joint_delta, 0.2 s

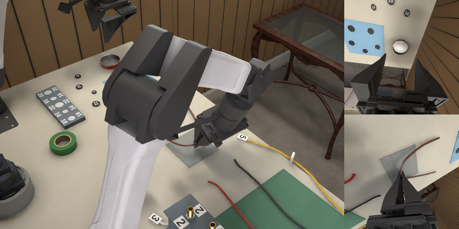R joints 13 23 102 45 68 19, 390 -142 26, 7 41 -91, 5 91 41, 3. L joints 1 21 80 76 90 -1, 396 296 113, 5 1 -100, 4 100 1, 75. Camera -7 -577 649, 45 59 -67, 79 -61 -1

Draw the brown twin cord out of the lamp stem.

R499502501497500498497
